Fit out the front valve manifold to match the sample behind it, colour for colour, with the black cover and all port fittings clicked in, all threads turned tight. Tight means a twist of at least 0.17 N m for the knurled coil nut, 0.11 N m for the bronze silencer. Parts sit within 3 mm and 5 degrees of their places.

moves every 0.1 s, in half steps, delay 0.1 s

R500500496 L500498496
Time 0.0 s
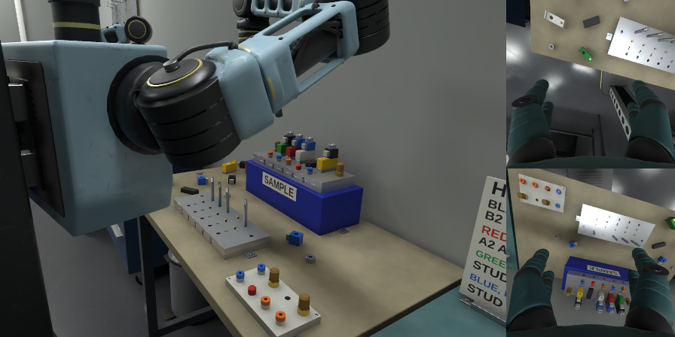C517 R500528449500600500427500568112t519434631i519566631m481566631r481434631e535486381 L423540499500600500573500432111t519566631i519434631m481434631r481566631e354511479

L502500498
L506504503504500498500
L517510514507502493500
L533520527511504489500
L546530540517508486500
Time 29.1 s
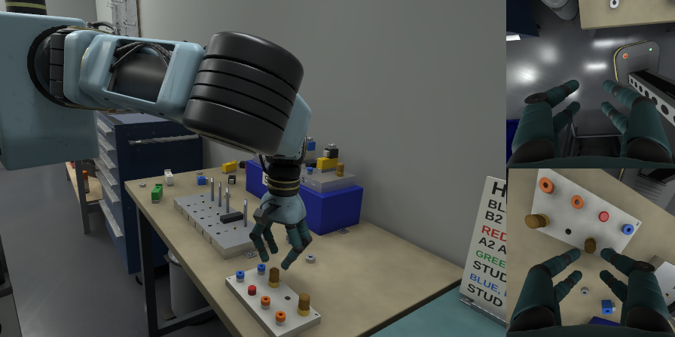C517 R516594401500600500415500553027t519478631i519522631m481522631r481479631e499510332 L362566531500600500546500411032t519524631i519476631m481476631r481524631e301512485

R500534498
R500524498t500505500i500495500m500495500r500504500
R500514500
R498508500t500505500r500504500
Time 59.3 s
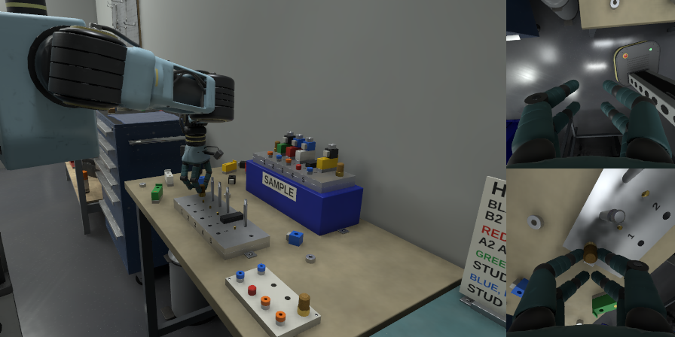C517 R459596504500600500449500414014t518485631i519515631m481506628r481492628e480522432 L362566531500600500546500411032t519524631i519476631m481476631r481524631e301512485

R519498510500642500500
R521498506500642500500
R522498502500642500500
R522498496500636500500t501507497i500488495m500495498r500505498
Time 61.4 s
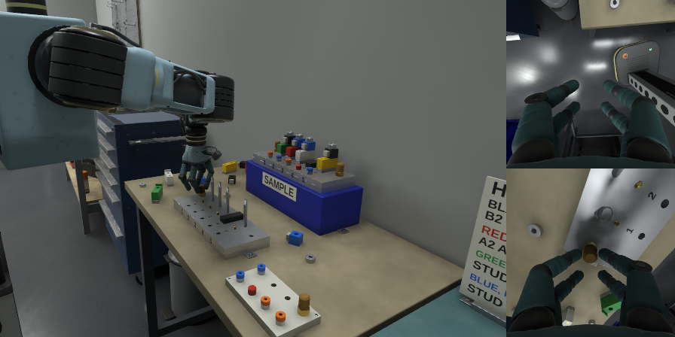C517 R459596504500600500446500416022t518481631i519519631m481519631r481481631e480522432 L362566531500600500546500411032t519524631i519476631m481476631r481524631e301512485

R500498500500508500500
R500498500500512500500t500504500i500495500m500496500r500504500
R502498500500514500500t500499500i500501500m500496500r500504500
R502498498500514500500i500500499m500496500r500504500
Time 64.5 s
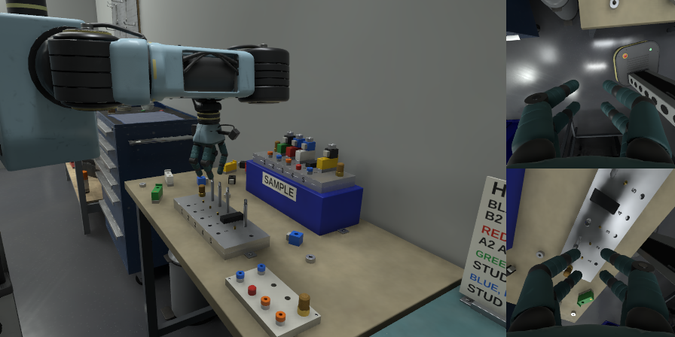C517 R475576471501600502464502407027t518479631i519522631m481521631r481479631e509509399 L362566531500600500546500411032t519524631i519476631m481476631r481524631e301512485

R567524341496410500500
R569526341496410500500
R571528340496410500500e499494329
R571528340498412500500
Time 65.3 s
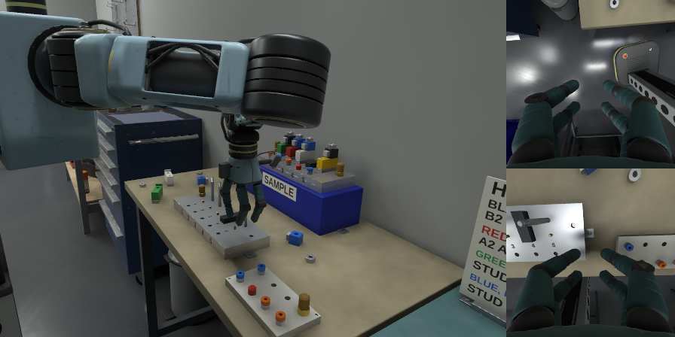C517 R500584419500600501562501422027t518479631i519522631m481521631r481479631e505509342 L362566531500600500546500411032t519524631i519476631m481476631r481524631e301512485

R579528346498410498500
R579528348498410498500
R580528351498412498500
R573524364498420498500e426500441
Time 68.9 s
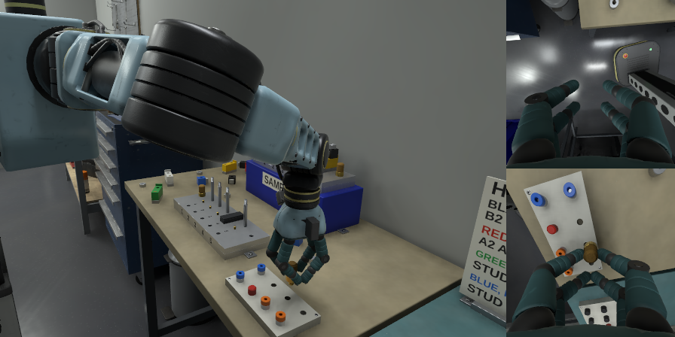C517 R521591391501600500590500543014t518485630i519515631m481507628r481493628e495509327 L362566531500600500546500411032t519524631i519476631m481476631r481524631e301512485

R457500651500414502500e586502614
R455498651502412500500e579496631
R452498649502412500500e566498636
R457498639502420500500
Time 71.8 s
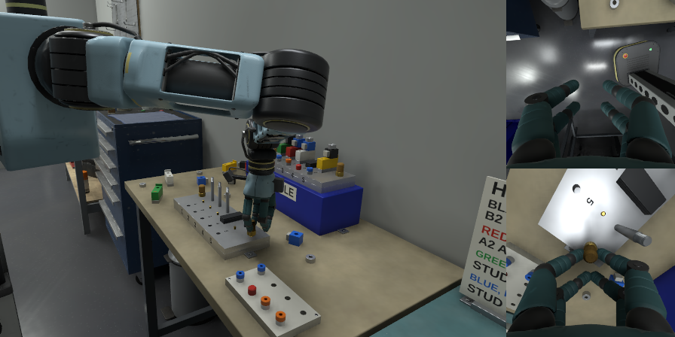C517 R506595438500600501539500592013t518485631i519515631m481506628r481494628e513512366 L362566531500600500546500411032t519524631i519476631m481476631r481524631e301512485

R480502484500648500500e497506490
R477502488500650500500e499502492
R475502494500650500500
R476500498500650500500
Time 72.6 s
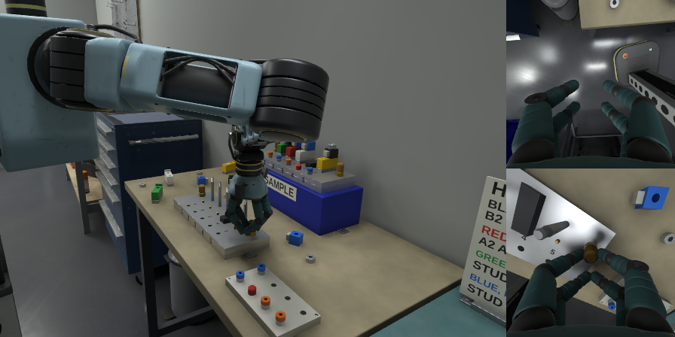C517 R499595436501600500580499441014t518485631i519515631m481506628r481494628e512516365 L362566531500600500546500411032t519524631i519476631m481476631r481524631e301513485

R502500496500482502500t500497500i500503500m500503500r500497500
R511500491500416500500t500497500i500503500m500503500r500497500
R519498488500374500500e500486496
R521498490500356500500i500501500m500505501r500495501e501480494
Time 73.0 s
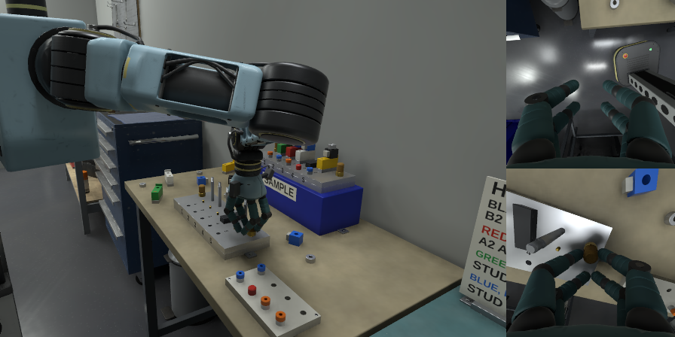C517 R500596436500600500587500451020t518482631i519518631m481509628r481491628e512515364 L362566531500600500546500411032t519524631i519476631m481476631r481524631e301512485

R524498496500352500500m500507502r500493502
R524500500500350500500m500507502r500493502
R523500506500350500500m500506502r500494502
R519500510500350500500t501499500
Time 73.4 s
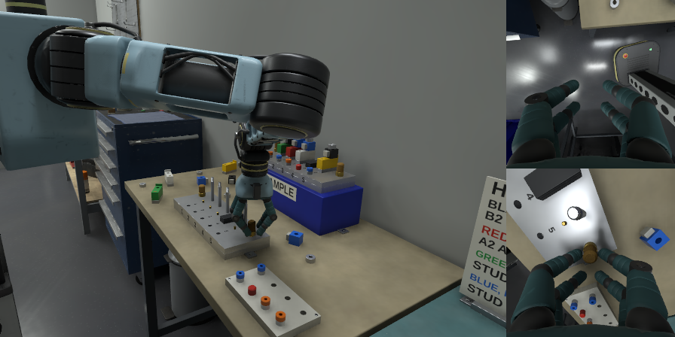C517 R503595435500600500597500524021t518482631i519519631m481515630r481485630e513513364 L362566531500600500546500411032t519524631i519476631m481476631r481524631e301512485

R515498515500352500500
R512498517500358500500t500505500i500495500m500496500r500504500e504488522
R507498513500394500500t500505500
Rt500505500i500495500
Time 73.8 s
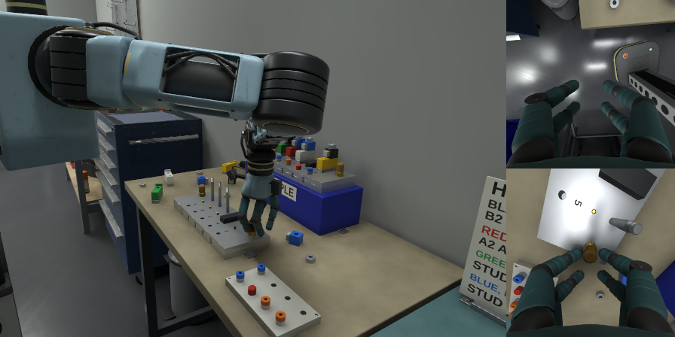C517 R506596437500600500544500590020t519482631i519518631m481517631r481483631e513512367 L362566531500600500546500411032t519524631i519476631m481476631r481524631e301512485

R498500496500518500500t500502499i500496499m500497499r500503499
R493500487502584500500t500506497i500491496m500493497r500507497
R488500481502628498500t500509495i500485493m500488494r500512494
R484500479500644500500m500489495r500511495
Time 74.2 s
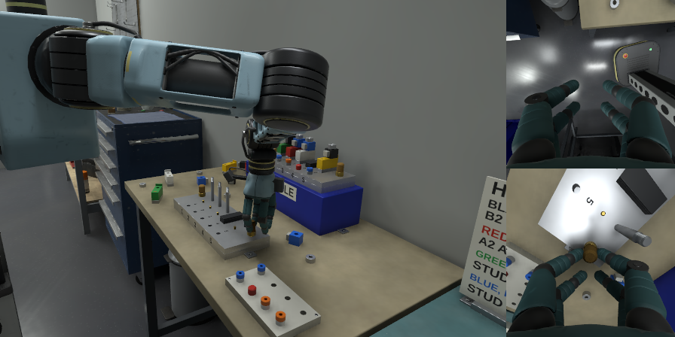C517 R506596437500600500548500588014t519484631i519515631m481510629r481490629e513512366 L362566531500600500546500411032t519524631i519476631m481476631r481524631e301512485

R480498484500648500500t500510497i500485494m500492497r500508497
R477498488500650500500e497508492
R475498492500650500500e499502494
R476498498500650500500
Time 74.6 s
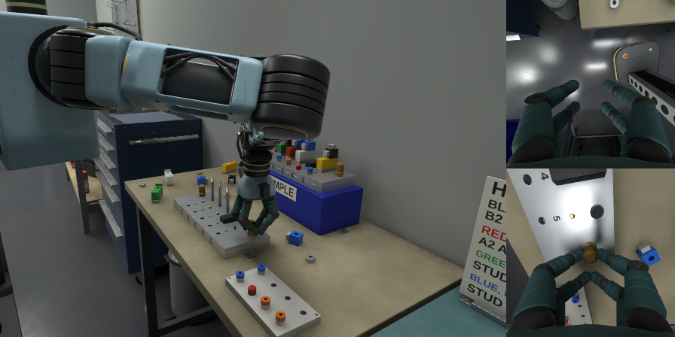C517 R503596435500600500598500521013t518485631i519515631m481506628r481494628e512514364 L362566531500600500546500411032t519524631i519476631m481476631r481524631e301512485

R476500504500650500500
R479500508500642500500t500507497i500489496m500496498r500504498
R485498508500606500500t500502499i500496498m500499499r500501499
Rt500499500i500501500m500501500r500499500
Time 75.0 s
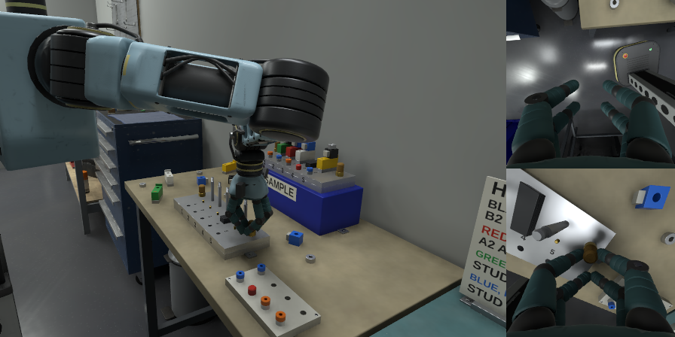C517 R499596436500600500580500441014t518485631i519515631m481506628r481494628e512516365 L362566531500600500546500411032t519524631i519476631m481476631r481524631e301512485

R502498496502482500500t500497500i500503500m500503500r500497500
R511500491502416500500t500497500m500503500r500497500
R519500488500372500500e501484492
R521500490500356500500i500501500m500505501r500495501
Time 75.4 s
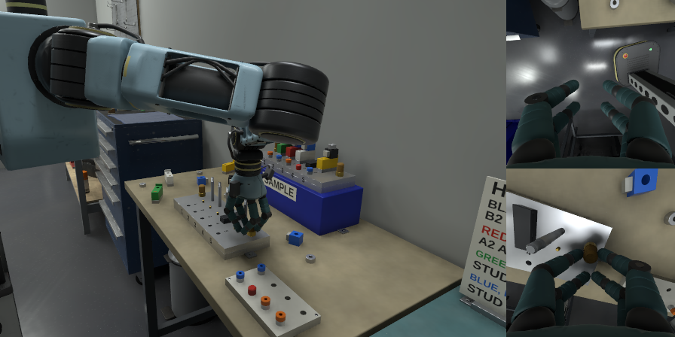C517 R499596436500600500587500451020t518482631i519518631m481509628r481491628e512515364 L362566531500600500546500411032t519524631i519476631m481476631r481524631e301512485

R524500496500352500500m500507502r500493502
R522500502500352500500i500501500m500507502r500493502
R521498506500350500500m500506502r500494502
R519498510500350500500
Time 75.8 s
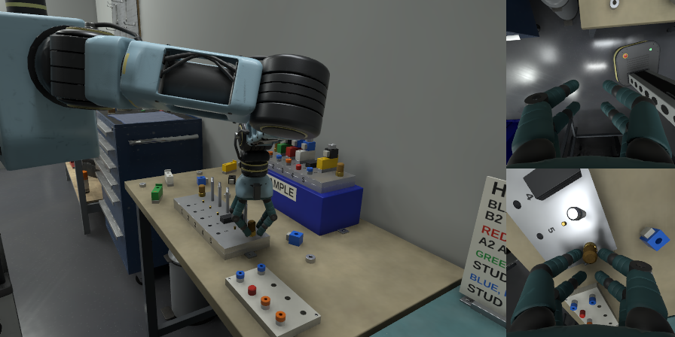C517 R503596435500600500597500524021t518481631i519518631m481515629r481485629e512514364 L362566531500600500546500411032t519524631i519476631m481476631r481524631e301512485

R515498515500350500500e504488520
R512500517500358500500t500504500i500495500m500497501r500503501
R507500513500394500500
R503500506500444500500t500504500i500495500m500496500r500504500
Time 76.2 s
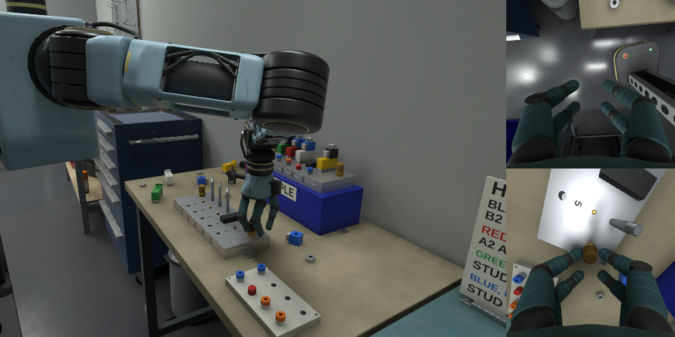C517 R506596438500600500536500593018t518483631i519517631m481517631r481483631e513512368 L362566531500600500546500411032t519524631i519476631m481476631r481524631e301512485

R497498494500520500500t500501499i500498499m500498499r500502499
R494498484500584500500t500505498i500492497m500493497r500507497
R490500481500626500500t500508497i500486494m500488495r500512495
R484500481500644500500t500509497i500485494m500488495r500512495
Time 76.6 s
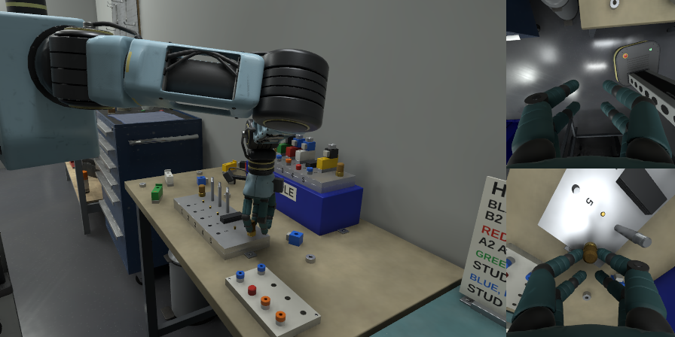C517 R506596437500600500548500588015t518484630i519515631m481511629r481489629e513513366 L362566531500600500546500411032t519524631i519476631m481476631r481524631e301512485

R480500484500648498500t500510497i500485494e499502486
R479500488500648500500m500494498r500506498
R477498492500648500500i500485494
R476500498500650500500
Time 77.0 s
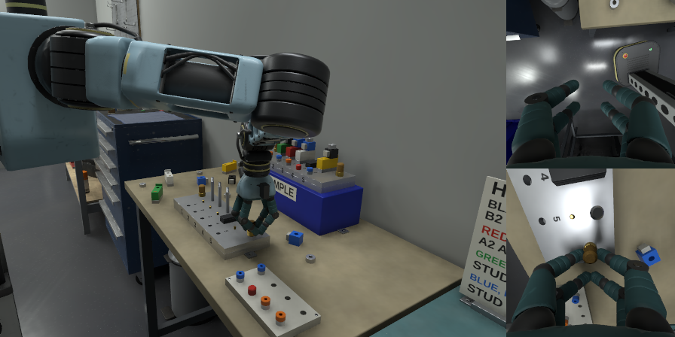C517 R503596435500600500598500521013t518485630i519515631m481506628r481494628e513514364 L362566531500600500546500411032t519524631i519476631m481476631r481524631e301512485

R476500502500650500500
R479500508500644500500t500507498i500488496m500496498r500504498
R485498508500608500500t500502499i500496498m500499499r500501499
R490500503500558500500t500499500i500501500m500501500r500499500
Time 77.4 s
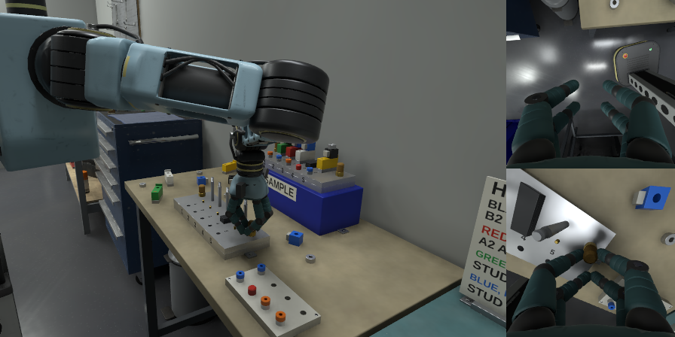C517 R499596436500600500580500440014t518485631i519515631m481506628r481494628e512516365 L362566531500600500546500411032t519524631i519476631m481476631r481524631e301512485

R502500496500480500500t500497500i500503500m500503500r500497500e500494502
R511500489502416500500t500497500m500503500r500497500
R519498488502372500500
R521498492500356500500t501500500m500504501r500495501
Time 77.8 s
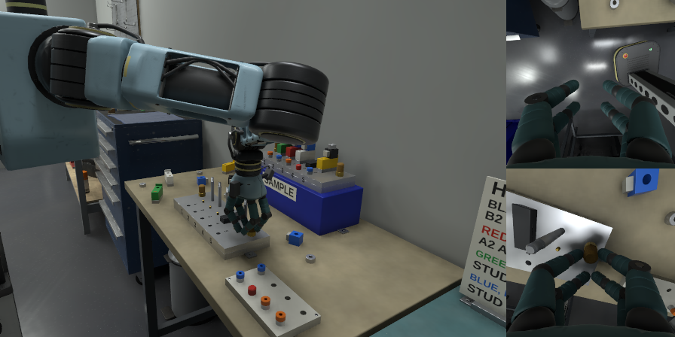C517 R500596436500600500587500451020t518482631i519518631m481509628r481491628e512515364 L362566531500600500546500411032t519524631i519476631m481476631r481524631e301512485

R524498496500352500500i500501500m500506502r500493502e502486502
R522500500500352500500t501500500m500507502r500493502e503486506
R521500506500350500500t500499500m500506502r500494502e503488510
R519500510500350500500e503490514
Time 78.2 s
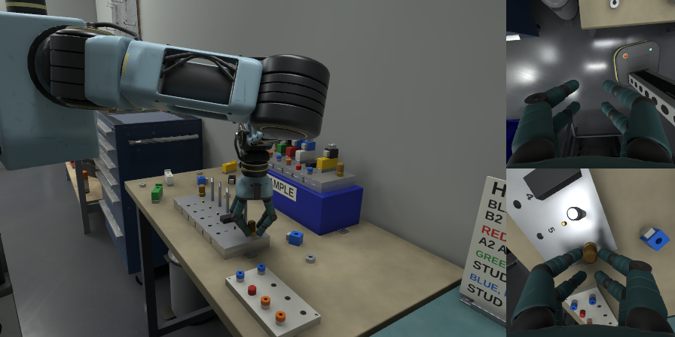C517 R503596435500600500594500535020t519482631i519519631m481515630r481484630e513513365 L362566531500600500546500411032t519524631i519476631m481476631r481524631e301512485

R515500515500350500500m500503501e504490518
R512498517500360500500
R507498513500400500500
R503498506500446500500
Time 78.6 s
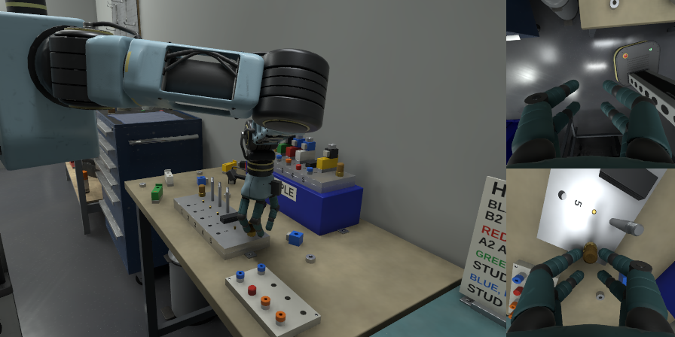C517 R506596438500600500537500593022t519481631i519519631m481518631r481482631e513512368 L362566531500600500546500411032t519524631i519476631m481476631r481524631e301512485

hold
hold
R500500498
hold
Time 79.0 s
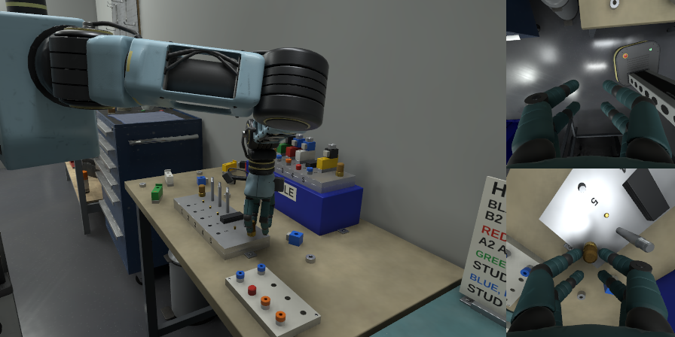C517 R506596438500600500522500598022t519481631i519519631m481519631r481482631e513512368 L362566531500600500546500411032t519524631i519476631m481476631r481524631e301512485

R500500500502496500500t500504500i500495500m500495500r500504500
R500500500502492500500
R499500494500516500500t500504500i500495500m500495500r500504500
R495500488500564500500t500501499i500497499m500498499r500502499
R490500483500610500500t500505498i500491496m500493497r500507497
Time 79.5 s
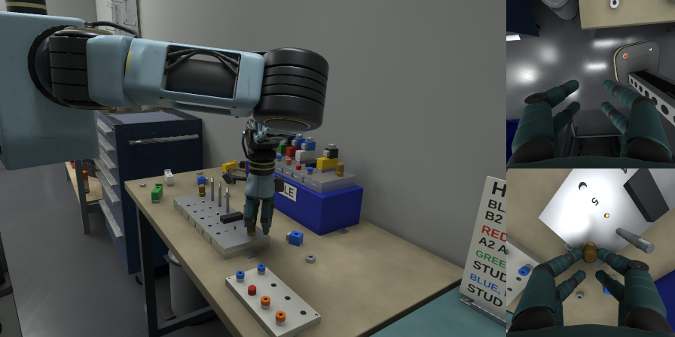C517 R506596438500600500526500597016t519483631i519516632m481514631r481486631e513512367 L362566531500600500546500411032t519524631i519476631m481476631r481524631e301512485

R486500481500638500500t500509497i500486494m500488495r500512495
R482500482500646500500t500509497i500486494m500489495r500511495
R478500484500648500500t500510497i500485494m500492497r500509497e499502486
R477498490500650500500r500506498
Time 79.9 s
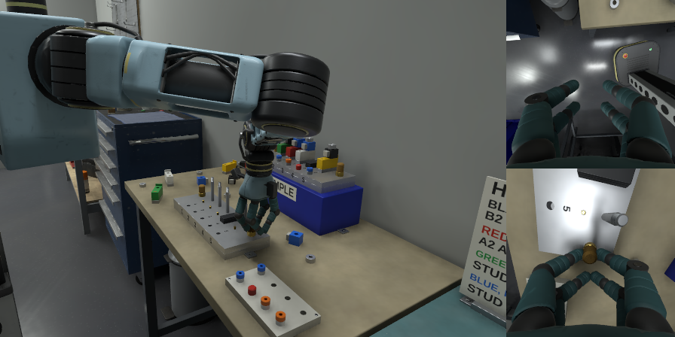C517 R505596436500600500580500560014t519484630i519514631m481506628r481493627e513513365 L362566531500600500546500411032t519524631i519476631m481476631r481524631e301512485

R476498496500650500500
R476500500500650500500
R477500506500650500500
R481500508500626500500t500505498i500492497m500497498r500503498
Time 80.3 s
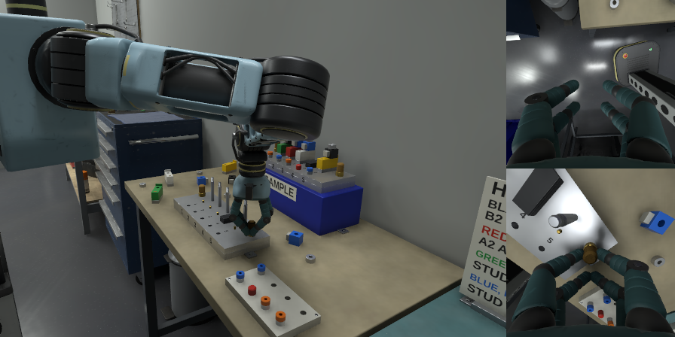C517 R501596435500600500597500478014t518485631i519515631m481506628r481494628e512514364 L362566531500600500546500411032t519524631i519476631m481476631r481524631e301513485

R489498507500586500500t500499500i500499500m500501500r500500499
R496498500500518500500t500498500i500502500m500502500r500498500
R505500493502446500500t500497500i500503500m500503500r500497500e500492496
R515500488500390500500
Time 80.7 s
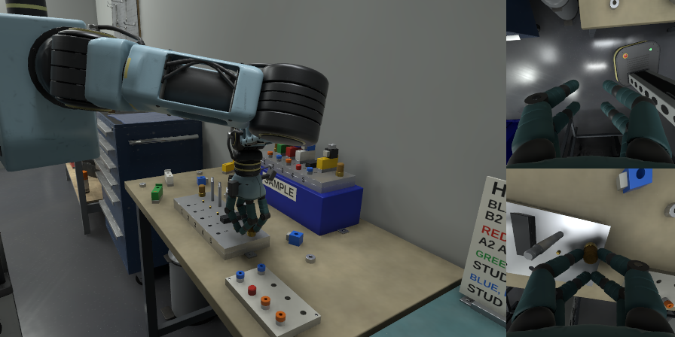C517 R499596436500600500574500432018t518483631i519517631m481508628r481492628e512516365 L362566531500600500546500411032t519524631i519476631m481476631r481524631e301512485

R521500488500362500500t500499500
R523500492500354500500m500505501r500495501
R524498498500352500500m500507502r500493502
R522498504500352500500m500507503r500493503e503486508
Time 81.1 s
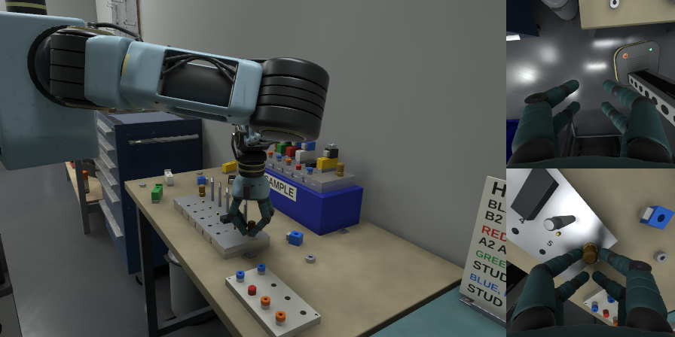C517 R502596435500600500600500503021t518481631i519518631m481511628r481489628e512514364 L362566531500600500546500411032t519524631i519476631m481476631r481524631e301512485

R521498508500350500500m500506502r500494502e503486514
R517500512500350500500e504488518
R514500517500350500500r500498501e504490520
R510500515500374500500t500504501i500495500m500496501r500503501
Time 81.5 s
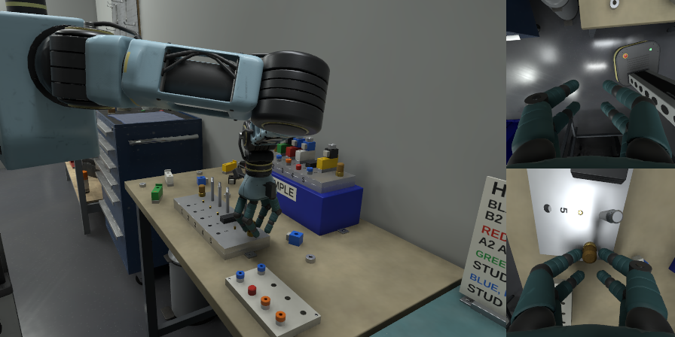C517 R505596437500600500562500578021t518481631i519519631m481518631r481482630e513512367 L362566531500600500546500411032t519524631i519476631m481476631r481524631e301512485

R505498512500414500500
R500498500500482500500t500502500i500495500m500495500r500505500
R495498490500554500500t500503498i500496498m500497498r500503498
R490500483500610500500t500507497i500491496m500492496r500508496
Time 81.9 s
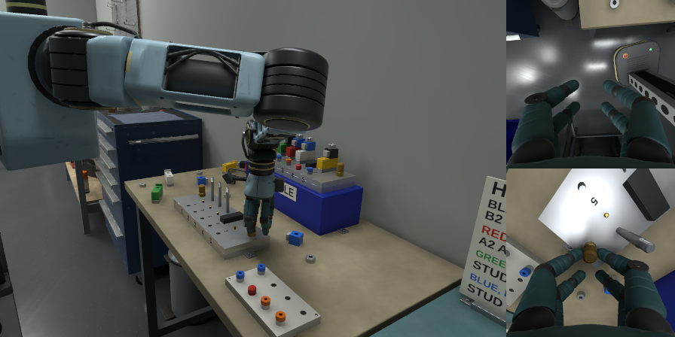C517 R506596438500600500526500597016t518483632i519515632m481514631r481486631e513512368 L362566531500600500546500411032t519524631i519476631m481476631r481524631e301512485

R486500479502638500500t500510496i500485493m500488494r500512494
R482500482502646500500t500510496
R479498486500648500500t500511496i500485494m500493497r500508497e497506490
R477498492500650500500r500506498e499502494
